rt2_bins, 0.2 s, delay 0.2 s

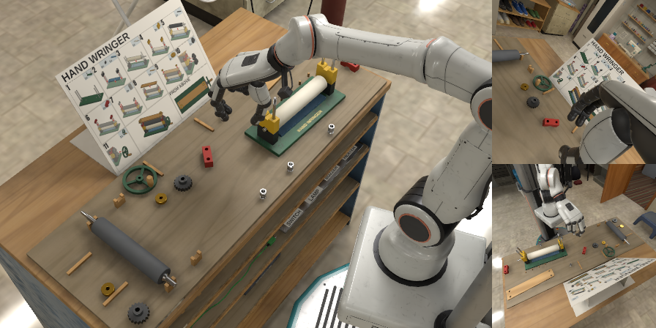R 524 -126 195, 2 -2 -100, 100 3 2, 50, tips 22 32 176, 33 103 177, 9 104 177, -14 57 93, -30 56 84. Camera 212 754 1172, 20 -59 -78, -94 -33 1

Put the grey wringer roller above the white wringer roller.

0 143 159 121 128 128 155 150 128 128 128 128 128 128 128 128 128 128 128 128 128 128 128
